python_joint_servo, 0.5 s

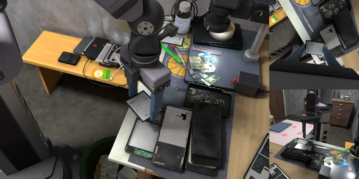R joints -62 45 91 0 44 -37, 281 419 69, 0 1 -100, 99 16 0, 82. Torso joints 776. Camera 651 209 656, -56 28 -78, 45 89 0
arm.servo_j([-1.086, 0.784, 1.584, 0.000, 0.765, -0.647])
arm.gripper.move(0.082)
torso.move(0.776)

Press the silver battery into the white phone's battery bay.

arm.servo_j([-1.002, 0.832, 1.568, -0.001, 0.732, 0.069])
arm.gripper.move(0.072)
